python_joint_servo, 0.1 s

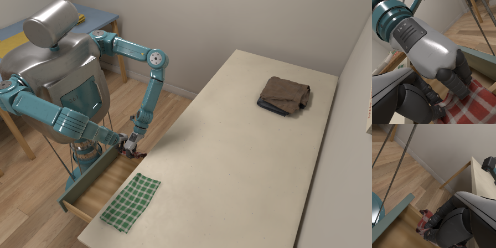R joints 99 -1 -146 108 5 -17 88, 297 18 766, 0 -8 -100, 0 100 -8, 0, tips 14 36 124, 21 48 125, 5 49 126. L joints 93 17 -140 99 -57 -1 131, 364 18 764, 0 -8 -100, -1 100 -8, 0, tips 15 -34 125, 22 -48 125, 8 -50 125. Torso joints 311. Base. Camera 1039 -584 1852, -36 61 -71, 86 51 0
right.servo_j([1.736, -0.017, -2.556, 1.892, 0.081, -0.292, 1.534])
right.gripper.move(0.000)
right.move_thumb(0.014, 0.036, 0.124)
right.move_index(0.021, 0.048, 0.125)
right.move_middle(0.005, 0.049, 0.126)
left.servo_j([1.622, 0.305, -2.445, 1.727, -0.989, -0.023, 2.289])
left.gripper.move(0.000)
left.move_thumb(0.015, -0.034, 0.125)
left.move_index(0.022, -0.048, 0.125)
left.move_middle(0.008, -0.050, 0.125)
torso.move(0.311)
base.move(0.000, 0.000, 0.000)

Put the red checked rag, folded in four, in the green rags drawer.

right.servo_j([1.701, 0.016, -2.562, 1.883, 0.128, -0.295, 1.442])
right.move_thumb(0.019, 0.068, 0.109)
right.move_index(0.019, 0.030, 0.115)
right.move_middle(0.005, 0.036, 0.119)
left.servo_j([1.563, 0.288, -2.411, 1.675, -1.027, -0.018, 2.304])
left.move_thumb(0.018, -0.067, 0.110)
left.move_index(0.019, -0.027, 0.114)
left.move_middle(0.005, -0.040, 0.120)
torso.move(0.310)
